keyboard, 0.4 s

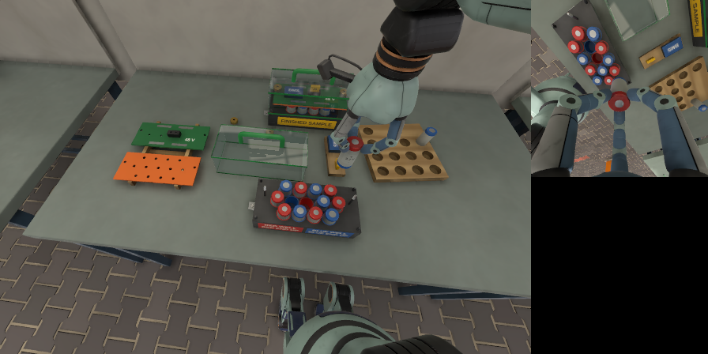R 169 311 260, 2 100 1, 90 -2 43, 26, tips 0 -21 146, 18 10 147, -19 11 146. Base. Camera 1417, 0 86 51, 100 0 0

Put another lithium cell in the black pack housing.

> a55 f47 s37 e2 x15
